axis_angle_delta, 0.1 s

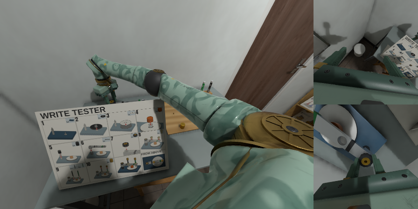R 639 -183 120, 0 0 -100, -37 93 0, 36. L 320 391 409, 68 -9 -73, -8 -100 5, 110. Base. Head -43 41. Camera 122 -57 499, 56 -52 -65, -68 -73 0

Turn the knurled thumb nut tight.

right position: 0.1 0.0 0.1; rotation: 0.00 0.00 -1.00 8.5; gripper: 4.9
left position: 0.0 0.0 0.0
base: 0.0 0.0 0.0
